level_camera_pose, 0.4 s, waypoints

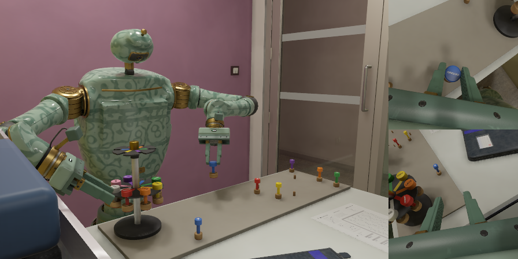R -195 266 685, 77 60 23, 28 0 -96, 36. L 62 311 1104, -8 79 -61, -99 1 14, 27. Base. Camera 458, 0 18 98, 100 1 0
R451567421577560523528500404036 L516578526492579439401501514027 B500500500

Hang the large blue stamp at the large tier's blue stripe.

L483575506472579445411500546024
